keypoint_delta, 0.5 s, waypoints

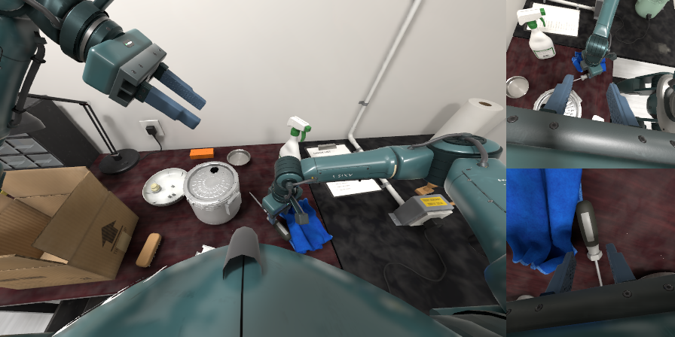R 82 502 257, 0 100 0, -81 0 -59, 45. L -99 142 264, 70 71 4, 4 2 -100, 50. Base. Head -2 47. Camera 577, 0 74 68, 100 0 0

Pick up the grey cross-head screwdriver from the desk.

R482541523501499500499499503 L500500500 B500500500
